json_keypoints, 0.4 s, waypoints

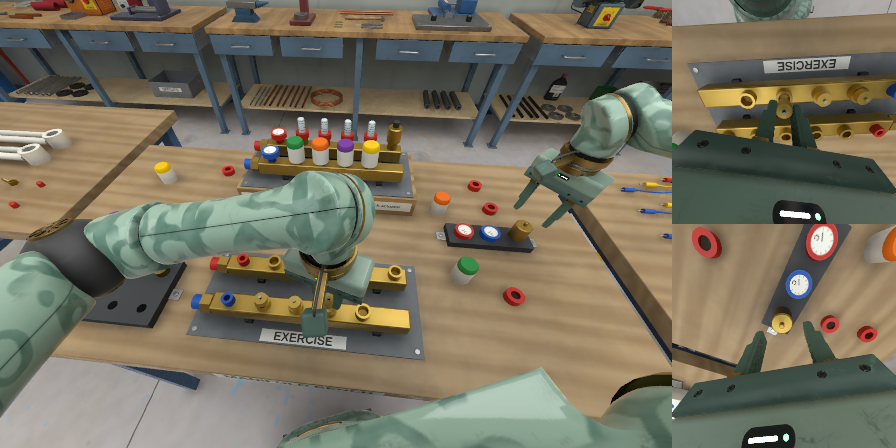R 393 -516 983, 0 1 -100, 94 35 0, 52. L 309 -49 988, 2 1 -100, 58 82 2, 20. Base. Head -14 50. Camera 137 -19 1381, 62 -15 -77, -24 -97 0
{"right": {"points": [393.2, -516.9, 1103.1, 359.4, -528.6, 983.0, 427.2, -503.2, 983.2]}, "left": {"points": [306.8, -50.8, 1107.6, 320.7, -32.9, 988.1, 297.3, -65.8, 987.3]}, "base": [0.0, 0.0, 0.000], "head": [-0.241, 0.871]}

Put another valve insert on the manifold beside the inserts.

{"right": {"points": [393.3, -516.6, 1103.2, 359.4, -528.3, 983.1, 427.2, -502.9, 983.3]}, "left": {"points": [308.2, -50.3, 1093.4, 316.0, -41.5, 973.6, 304.1, -58.1, 973.3]}, "base": [0.0, 0.1, 0.000]}
